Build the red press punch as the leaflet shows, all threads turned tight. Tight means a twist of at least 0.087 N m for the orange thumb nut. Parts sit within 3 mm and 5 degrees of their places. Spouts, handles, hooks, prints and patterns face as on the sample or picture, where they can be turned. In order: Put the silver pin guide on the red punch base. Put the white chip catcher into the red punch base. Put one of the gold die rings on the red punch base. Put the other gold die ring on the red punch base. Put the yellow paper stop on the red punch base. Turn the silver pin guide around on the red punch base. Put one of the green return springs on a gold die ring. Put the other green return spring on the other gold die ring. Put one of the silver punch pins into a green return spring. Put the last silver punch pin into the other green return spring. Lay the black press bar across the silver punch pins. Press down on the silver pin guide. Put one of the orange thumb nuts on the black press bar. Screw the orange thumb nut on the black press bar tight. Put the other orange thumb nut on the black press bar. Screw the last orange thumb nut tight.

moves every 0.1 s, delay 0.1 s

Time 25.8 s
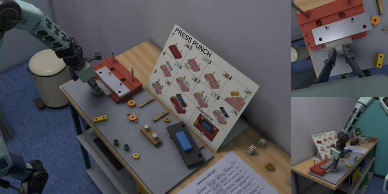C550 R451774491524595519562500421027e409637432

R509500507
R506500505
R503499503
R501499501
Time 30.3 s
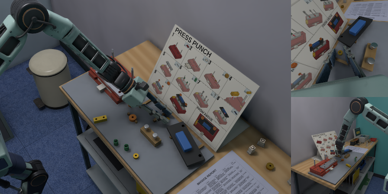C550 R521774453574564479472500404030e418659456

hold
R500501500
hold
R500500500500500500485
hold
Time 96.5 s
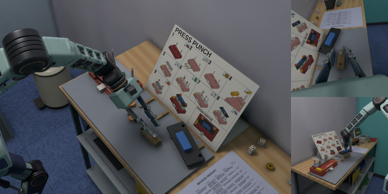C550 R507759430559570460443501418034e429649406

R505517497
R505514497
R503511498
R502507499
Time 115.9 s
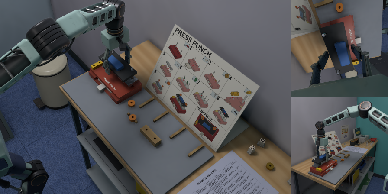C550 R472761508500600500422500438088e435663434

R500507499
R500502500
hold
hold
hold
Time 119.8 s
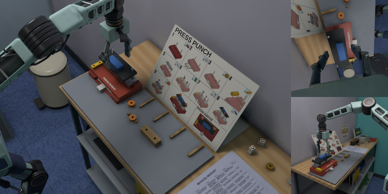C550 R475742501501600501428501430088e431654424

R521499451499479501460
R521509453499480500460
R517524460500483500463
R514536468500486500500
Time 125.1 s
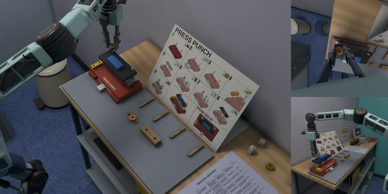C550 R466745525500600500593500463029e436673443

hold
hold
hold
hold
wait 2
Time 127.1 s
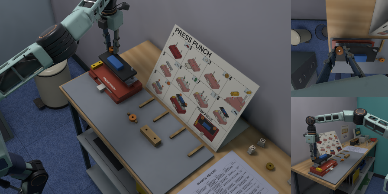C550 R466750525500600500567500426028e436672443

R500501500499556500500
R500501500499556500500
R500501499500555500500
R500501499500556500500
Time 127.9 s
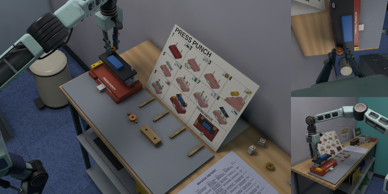C550 R466750525500600501418501443028e430665446

R500501499500556500500
R500501499499552500510
R500501500499533500507
R500500500500512500500
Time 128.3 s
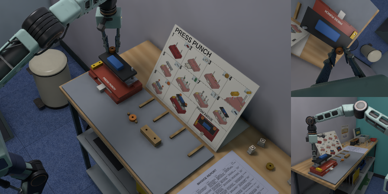C550 R466750525501600501402501517033e427662448

hold
R500500500500496500500
R500500500500475500500
R500500500500454500500
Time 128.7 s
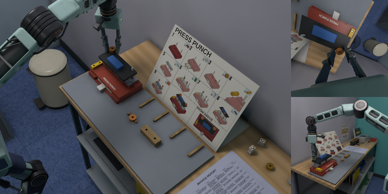C550 R466750525501600501401501515036e428663447

R500500500500444500500
R500500501500442500500
R499500501499441500500
R500501500499442500500
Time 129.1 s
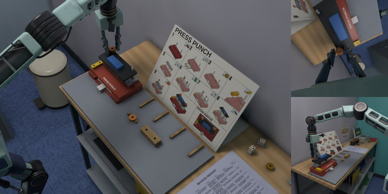C550 R466750525500600501422501437035e431666446

R500501500500442500500
R500500500500443500500
R500500499500442500500
R500501499500442500500
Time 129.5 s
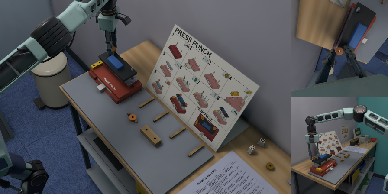C550 R466750525501600500498500400035e434670444

R500500500500442500500
R500500500500442500500
R501500500500442500500
R501500500500442500500
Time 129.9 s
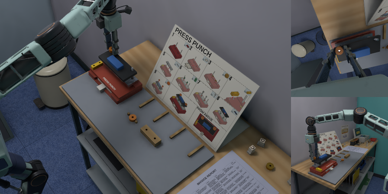C550 R466750525501600500576499435035e437673442

R500500501499442500500
R500500500499442500500
R500501500500442500500
R500500500500441500500
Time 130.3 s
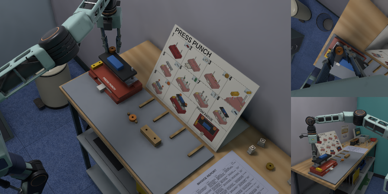C550 R466750525501600500599499516035e438677442

R500500501500442500500e505511498
R500501501500442500500
R500500500500443500500
R500500500500442500500
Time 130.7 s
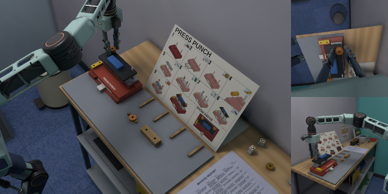C550 R466750525501600500551499586035e440681441

R500500500499442500500
R500500500499443500500
R499500500500442500500
R500500500500442500500
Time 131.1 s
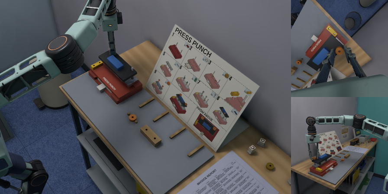C550 R466750525501600501466500594035e441683440

R500500500499442500500
R500501500499445500491
R500501500500467500500
R500500500500489500500
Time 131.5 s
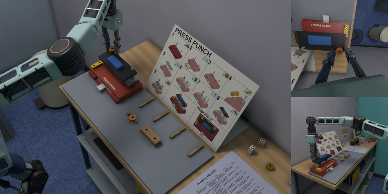C550 R466751525501600500409500541032e442685440

R500499500500498500500
hold
R500499500500500500496
hold
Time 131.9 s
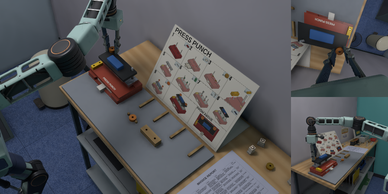C550 R466751525500600500407500536029e442685440

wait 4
R500498500
hold
hold
R500498500500525500500e500500500
R500498500500549500500
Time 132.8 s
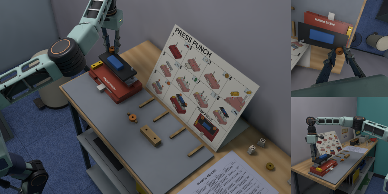C550 R466751525500600500413500549029e442685440

R500498500500558500500
R500498500501557500500
R500498500501558500500
R500498500500558500500
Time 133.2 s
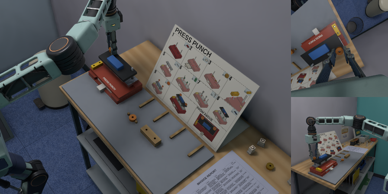C550 R466751525501600500482500598029e441682440

R500498500500558500500
R501498500500558500500e497494501
R501498500500558499500
R501498500500558499500
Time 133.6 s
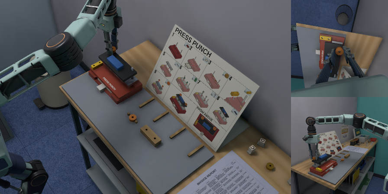C550 R466751525501600500564500577029e440680441

R500498499500558499500
R500498499500557499500
R500498499500558500500
R500498499500558500500e497495501
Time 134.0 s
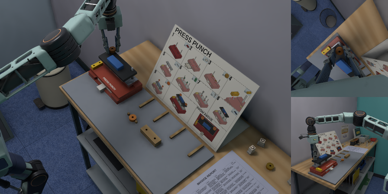C550 R466751525500600500600500500029e438676442

R500498499500558499500
R500498499500558499500
R500498499500557500500
R500498499500557500500
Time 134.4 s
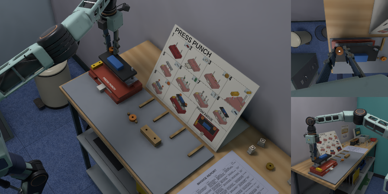C550 R466751525500600500565500424029e436673443

R500498499500558500500
R500498499500557500500
R500498499500558500500
R500498500500558500500
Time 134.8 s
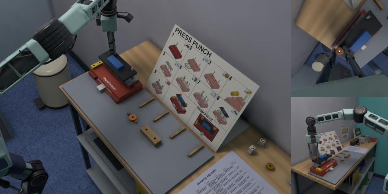C550 R466751525500600501483501402029e434669444

R500498500500558500500
R500498500500558500500
R500498500500558500500
R500498500500558500500
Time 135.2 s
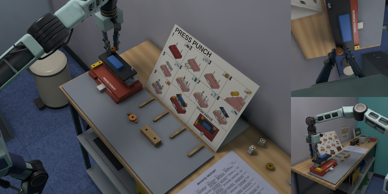C550 R466751525500600501413501451029e430665446

R500498500500558500500
R500498500500553500510
R500498500500533500507
hold
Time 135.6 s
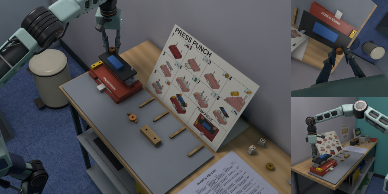C550 R466750525501600501402501520035e427662448

Re502502499
R500501499500496500500
R500501499500476500500
R499501500499454500500
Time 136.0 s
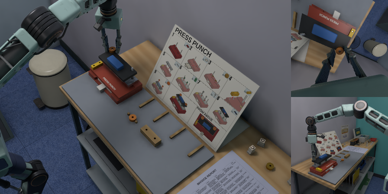C550 R466750525501600501400501507036e428663447

R500501500499444500500
R500500500500442500500
R500500499500442500500
R500500500500442500500
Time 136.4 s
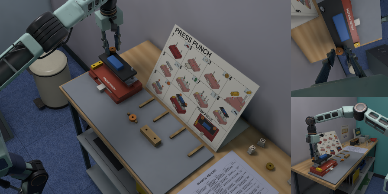C550 R466750525501600500429501429036e431666445

R500500500500442500500
R500500500500442500500
R500500500500442500500
R500500500499441500500
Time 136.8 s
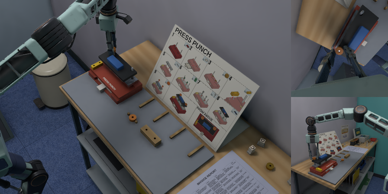C550 R466750525500600500510500400036e434670444

R500500500499442500500
R500500500500443500500
R501500500500443500500
R500500499500443500500
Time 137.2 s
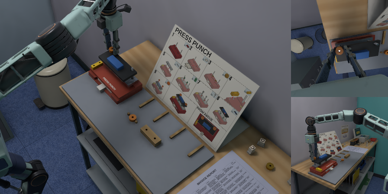C550 R466750525501600500582499443036e436674443

R500500500500442500500
R500500500500442500500
R500500500500442500500
R500500500500442500500e506511498
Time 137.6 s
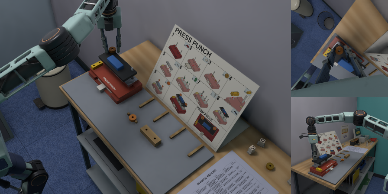C550 R466750525501600500596499527036e438677441

R500500501500442500500
R500501501499442500500
R500500500499442500500
R500500500500442500500
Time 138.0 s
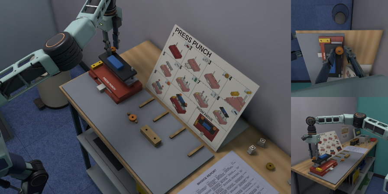C550 R466750525501600500541499591036e440681441

R500500500500442500500
R500500500500442500500
R500500500500442500500
R500500500500442500500
